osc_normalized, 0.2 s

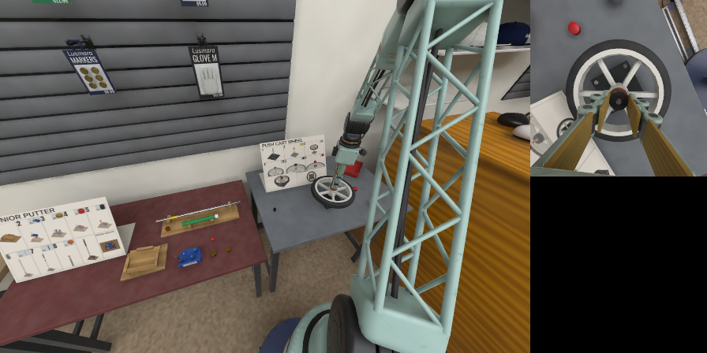R 619 -394 142, 0 0 -100, -80 60 0, 35. Camera 60 185 798, 72 -23 -66, -30 -95 0

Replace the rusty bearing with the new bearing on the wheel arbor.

[0.000, -0.001, 0.002, -0.006, -0.002, 0.483, 0.72]
